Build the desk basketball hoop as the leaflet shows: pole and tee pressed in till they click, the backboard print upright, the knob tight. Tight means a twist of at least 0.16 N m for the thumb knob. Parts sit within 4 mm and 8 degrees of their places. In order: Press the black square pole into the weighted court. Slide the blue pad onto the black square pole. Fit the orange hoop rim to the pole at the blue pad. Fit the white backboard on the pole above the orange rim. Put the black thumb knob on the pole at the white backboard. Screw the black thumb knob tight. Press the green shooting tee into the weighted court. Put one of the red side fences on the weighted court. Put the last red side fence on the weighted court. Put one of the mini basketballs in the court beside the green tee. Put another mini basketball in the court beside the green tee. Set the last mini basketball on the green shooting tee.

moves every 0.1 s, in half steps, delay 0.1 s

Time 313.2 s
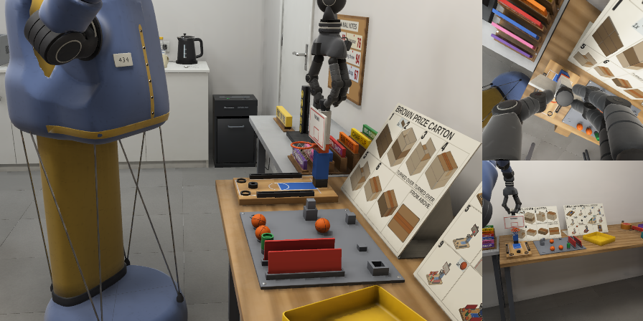C518 R560568593500600499555499417030t500474676i515526678m485526678e455426586

Rt500505500i500496500m500501500
Rt500501500i500499500
Rt500502499i500498499m500497499
Ri500497499m500496499
R500498502500506500500t500503499m500496499
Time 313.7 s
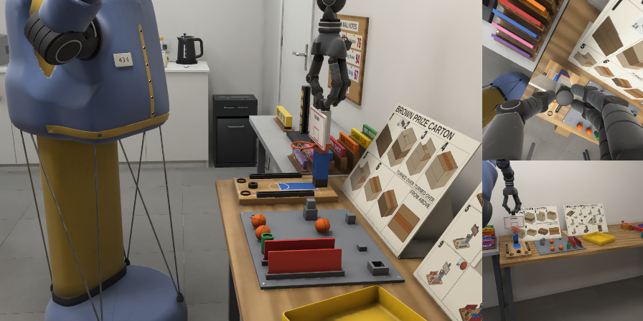C518 R560567593500600499555499417026t500477677i515524678m485526678e455426586

R501498504500544498500
R503498504500584498500
R502498502500602498500
R502500502500604498500e515540437
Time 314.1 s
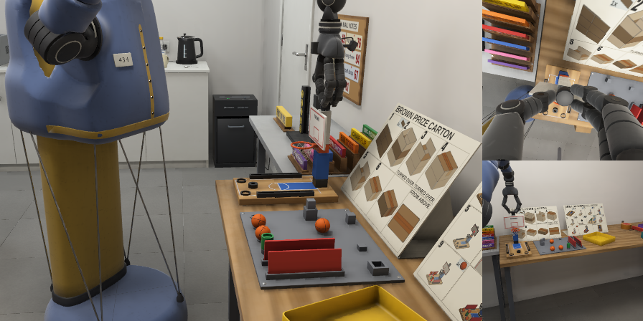C518 R560567593501600499516499401025t500477676i515523678m485525678e455428581

R502500502500602498500
R502500500502604500500
R500500502502604500500
R500500500500604498500
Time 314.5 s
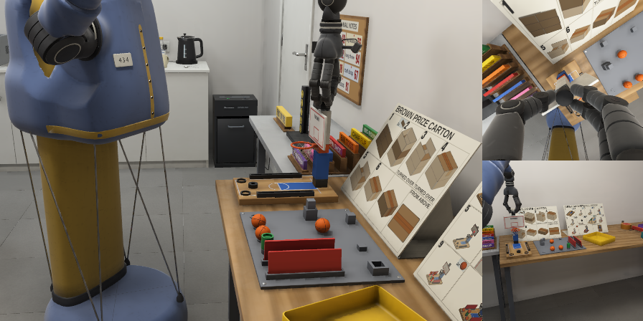C518 R561567592501600499441500419024t500477676i515523678m485525678e457435568

R500500500498602498500
R498500500500604500500e516536469
R498500500500604500500
R498500500500604498500
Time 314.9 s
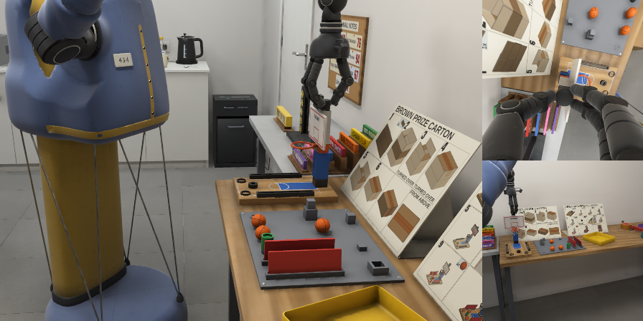C518 R561567592501600498401501485024t500477676i515523678m485525678e459442559

R498500500500602498500
R496500501500602500500e515536476
R496500503500600500500
R496500503500600498500
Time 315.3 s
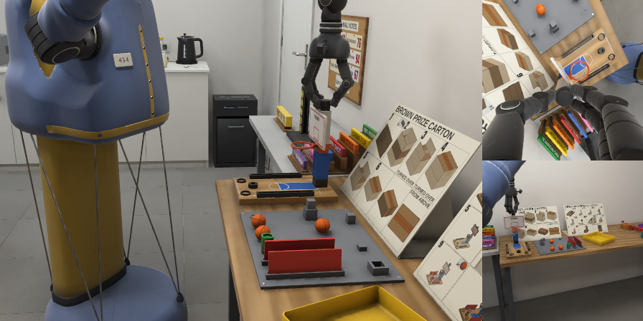C518 R560567591501600498419502558024t500477676i515522678m485525678e461450551

R496500503500600498500e513536478
R496500503500600500500
R497500505500598500500
R497500505500598498500e512534482
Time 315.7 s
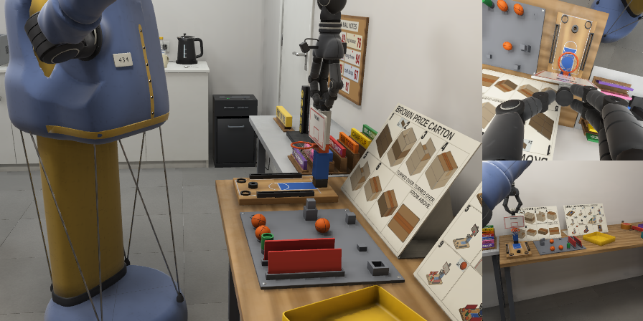C518 R560567591500600498481502598024t500477676i515522678m485525678e463457546

R497502505500598498500
R497500506500598500500e512532488
R497500506500598500500
R497500506500598498500e510530488
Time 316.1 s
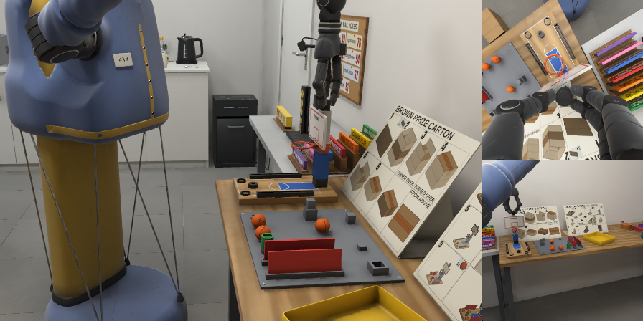C518 R559567591500600498553502585024t500477676i515522678m485525678e464463542

R499500506500596498500
R499500506500590498500
R499502506500588500500e506514497
R499500506500586500500e504506501
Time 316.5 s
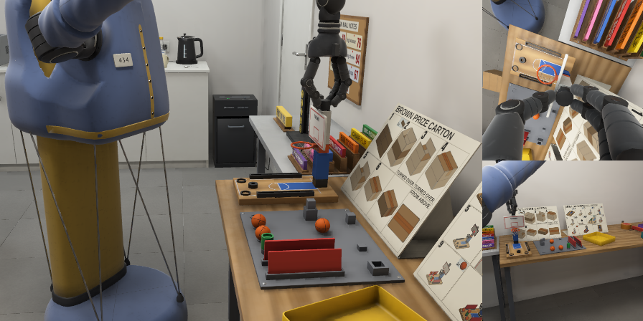C518 R559567592500600498595501530024t500477676i515523678m485525678e466469539

R501500508500586498500e504508499
R501500506500560498500e502502500
R499500504500526500500
hold
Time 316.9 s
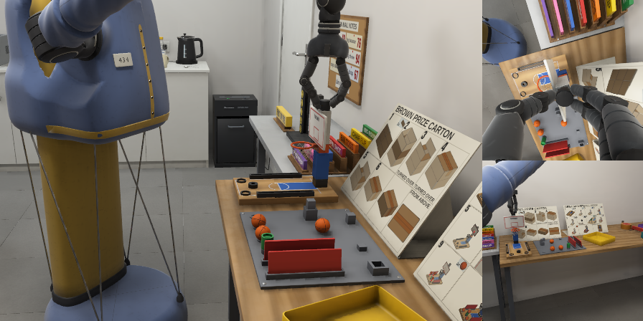C518 R559567592500600498598500479024t500477676i515523678m485525678e466469539

hold
R498498502500500500500
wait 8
Rt500502500i500499500m500498500
Rt500501500i500499500m500499500
Rt500499500i500501500m500501500
Rt500497500i500503500m500503500
Rt500496500i500504500m500504500
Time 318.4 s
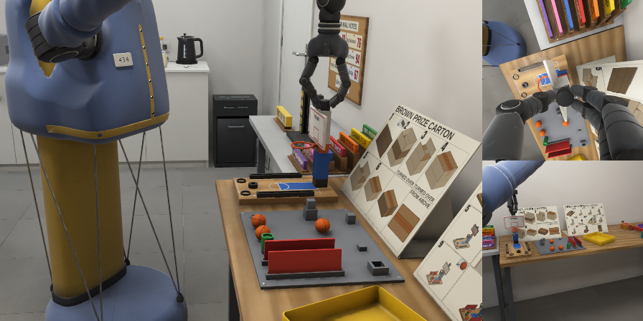C518 R559567592500600499598500478026t500477677i515523678m485526678e466469539

Rt500496500i500504500
Rm500501500
Rt500497500m500499500
R500496502500484500500e499490506
